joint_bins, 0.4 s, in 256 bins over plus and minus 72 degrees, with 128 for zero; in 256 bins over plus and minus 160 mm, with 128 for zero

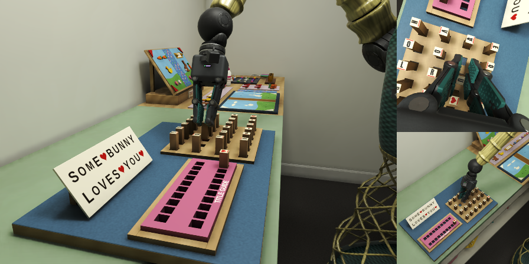R joints 141 9 26 108 -7 -22 -46, 737 19 855, 18 39 -90, 90 -43 0, 15. Torso joints 461. Camera 866 703 1036, -16 -94 -30, -99 16 1

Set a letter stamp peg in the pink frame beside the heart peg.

134 119 134 120 132 119 136 19 128
